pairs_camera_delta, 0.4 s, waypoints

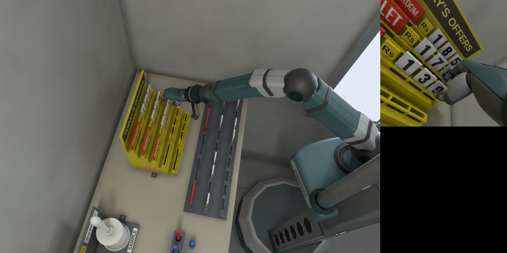R -93 -107 1319, -28 24 93, -90 -40 -16, 10, tips 15 28 124, 16 63 125, 6 44 66. Base. Camera 1245, 3 -47 -88

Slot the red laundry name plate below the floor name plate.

position x=+8 y=+5 z=-35 rotation rx=-1.1 ry=-0.3 rz=-0.5 grip=-1 thumb thumb_x=+0 thumb_y=+1 thumb_z=+1 index index_x=+0 index_y=+2 index_z=+0 middle middle_x=+0 middle_y=+0 middle_z=+5 | base forward=+0 left=+0 turn_left=+0.0
